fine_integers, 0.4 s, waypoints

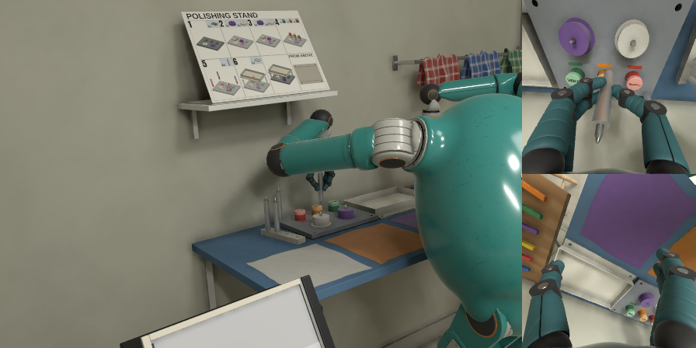R 464 -180 181, 0 0 -100, -73 68 0, 126, tips 0 -75 146, 12 74 147, -12 74 147. L 567 197 134, 19 -2 -98, -20 98 -5, 6, tips 0 11 145, 12 -12 147, -12 -13 146. Base. Camera -974 928 558, 93 -31 -21, -33 -94 -7
46389,-18009,18136,12559,-28754,-56,12610,0,-7490,14558,1152,7364,14673,-1151,7365,14673,56652,19725,13354,-2975,29391,-517,593,0,1059,14461,1151,-1182,14654,-1152,-1306,14594,0,0,0

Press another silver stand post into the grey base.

46388,-18006,18142,12559,-28757,-71,12610,0,-7487,14559,1152,7360,14675,-1151,7361,14675,67642,8931,12479,-2987,29413,-589,0,0,-1362,13073,1151,941,13641,-1152,715,13612,-10,-30,0
